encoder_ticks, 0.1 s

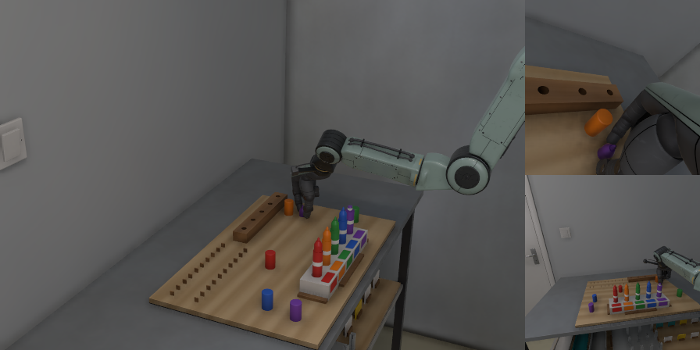R joints -15 16 83 -28 -74 51, 664 74 36, 0 0 -100, 83 -55 0, 11, tips 19 35 149, 21 77 151, 8 53 89, -14 48 80. Torso joints 700. Base. Camera -293 1582 899, 54 -74 -39, -81 -59 0
1878,2224,2990,1729,1207,2623,11,19,35,149,21,77,151,8,53,89,-14,48,80,700,0,0,2048

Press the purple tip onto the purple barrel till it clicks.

1878,2224,2990,1729,1207,2623,5,19,39,149,22,71,151,8,53,89,-14,48,79,700,0,0,2048
